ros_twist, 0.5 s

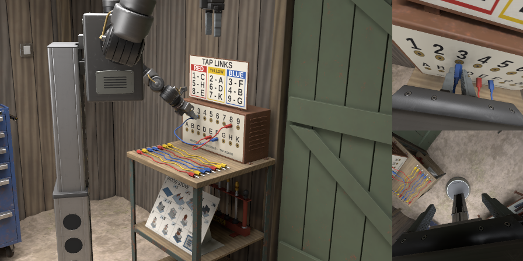R 375 -79 1445, 0 0 -100, 0 -100 0, 110. L 465 645 981, 68 36 -64, 47 -88 0, 16. Base. Camera -1 -1576 1510, 20 94 -26, 98 -21 2

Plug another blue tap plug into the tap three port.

right_twist: {linear: {x: -0.009, y: -0.006, z: 0.002}, angular: {x: 0.00, y: -0.01, z: 0.00}}
right_gripper: {position: 0.110}
left_twist: {linear: {x: 0.018, y: 0.011, z: 0.000}, angular: {x: 0.01, y: 0.00, z: 0.00}}
left_gripper: {position: 0.000}
cmd_vel: {linear: {x: 0.000, y: 0.000}, angular: {z: 0.000}}
